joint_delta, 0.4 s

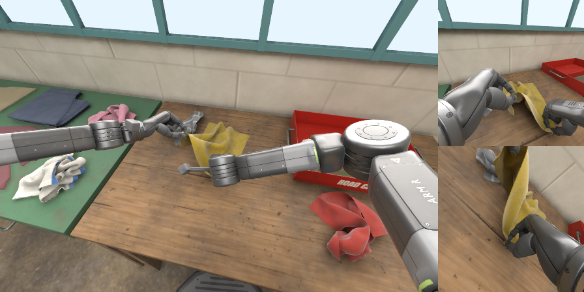R joints 83 12 -109 103 -144 73 -78, 443 47 814, -1 5 -100, 100 8 0, 0, tips 16 41 122, 17 55 124, 6 45 63, -10 42 56, -22 42 51. L joints 93 62 -114 107 31 0 96, 517 156 950, 11 -70 -71, -94 17 -31, 0, tips 16 -40 124, 16 -54 124, 6 -45 63, -10 -43 56, -22 -42 51. Torso joints 290. Base. Head 4 46. Camera 93 8 1378, 66 5 -75, 7 -100 0

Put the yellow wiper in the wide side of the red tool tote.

R505502503505506503498500t502522490i504477489m500500500r500501500l500500500 L501500500500500500500500t503475488i505524488m500500500r500500500l500500500 B500500500 E500500
